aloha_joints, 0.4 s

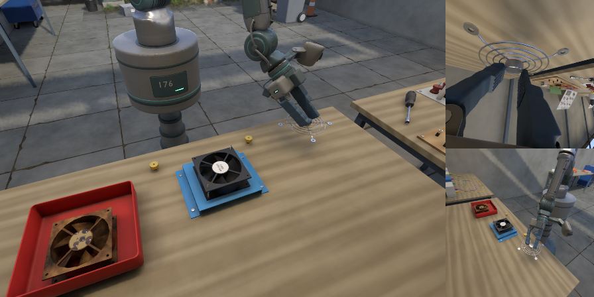R joints -26 45 114 -13 -28 17, 624 314 117, 62 42 -66, -44 89 14, 29. Torso joints 254. Camera 1027 -149 503, -67 30 -68, 40 92 1
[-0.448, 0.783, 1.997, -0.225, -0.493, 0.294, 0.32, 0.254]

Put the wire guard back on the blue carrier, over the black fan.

[-0.300, 0.764, 2.049, -0.187, -0.524, 0.264, 0.23, 0.254]
